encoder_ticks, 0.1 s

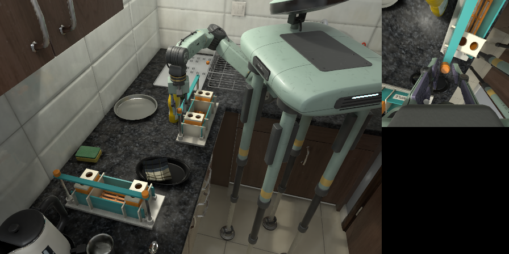R joints -30 112 -72 110 117 -97 154, 216 419 193, 0 0 -100, -14 -99 0, 31. Torso joints 613. Base. Camera -719 579 907, 74 -17 -65, -22 -98 0
1705,3325,1223,3305,3384,941,3799,31,613,0,0,2048

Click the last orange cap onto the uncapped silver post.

1704,3325,1223,3305,3384,941,3800,31,612,0,0,2048
